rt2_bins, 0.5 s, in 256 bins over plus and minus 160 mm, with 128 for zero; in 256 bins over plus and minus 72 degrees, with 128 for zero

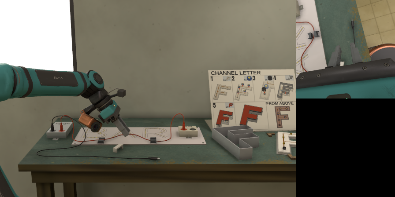R 336 -300 94, -4 -58 -81, -100 7 0, 26. Camera -915 -343 533, 97 -3 -24, -3 -100 0

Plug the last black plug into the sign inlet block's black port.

0 100 67 93 129 128 120 196
